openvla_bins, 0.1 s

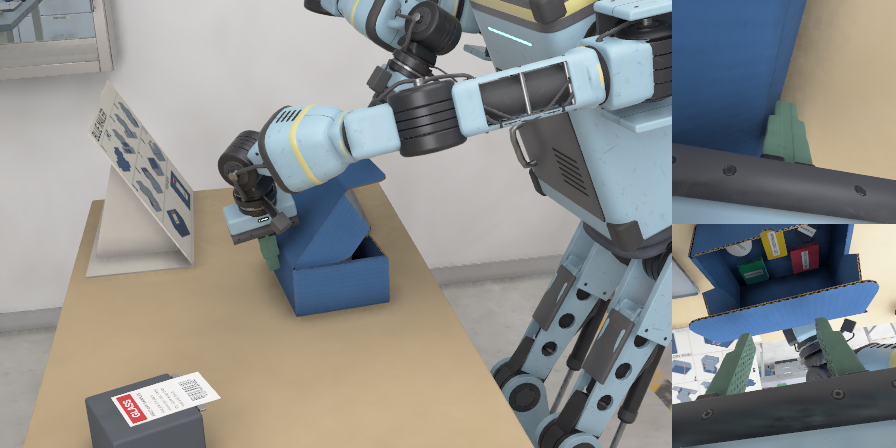R 49 -138 1574, -51 84 18, 24 34 -91, 60. L -106 62 1608, 15 78 61, -94 30 -15, 0. Base. Camera 1487, -5 -93 -36

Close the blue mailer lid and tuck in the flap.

126 133 131 128 128 128 139 128 128 128 128 128 128 7 128 128 128
